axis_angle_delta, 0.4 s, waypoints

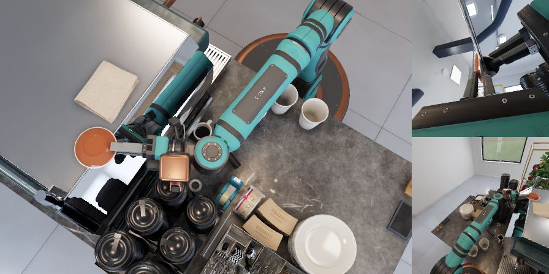R 420 -713 415, -26 -96 10, -3 -10 -99, 12. Camera 719 -562 1360, -29 6 -96, 20 98 0

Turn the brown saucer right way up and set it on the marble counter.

position: 0.0 -0.1 0.1; gripper: 0.0
